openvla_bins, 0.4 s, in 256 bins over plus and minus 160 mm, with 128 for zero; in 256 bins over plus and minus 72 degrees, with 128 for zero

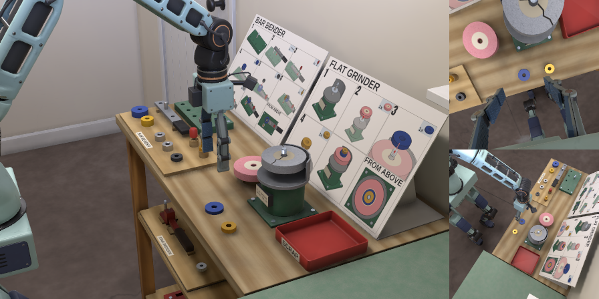R -21 10 1382, 2 88 47, 36 43 -83, 89. Base. Camera 798, -2 -89 -46

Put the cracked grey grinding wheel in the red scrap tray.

184 103 115 128 128 128 208 128 128 128
